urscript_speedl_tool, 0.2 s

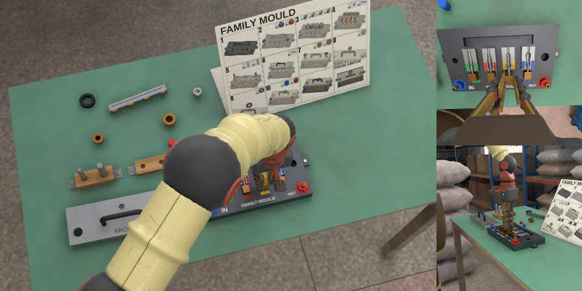R 126 1352 506, 0 100 -1, 97 0 25, 17. Base. Camera 1433, 1 91 41, 100 -1 0

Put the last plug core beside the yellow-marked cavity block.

speedl(in_tool([0.002, 0.004, 0.043, 0.00, 0.00, 0.00]), a=5)
rq_move(237)
set_base([0.000, 0.000, 0.00])
